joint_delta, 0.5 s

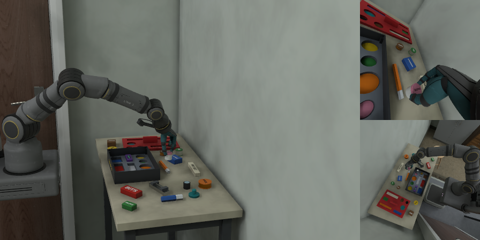R joints 35 46 41 83 -7 35 -43, 598 13 88, -4 -4 -100, 78 62 -5, 13, tips 13 22 105, 14 58 105, 5 37 56. Torso joints 510. Base. Camera 222 -1632 703, 24 93 -28, 97 -24 1

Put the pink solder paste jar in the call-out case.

R604447560670510495379487t501512497i501489497m500500497
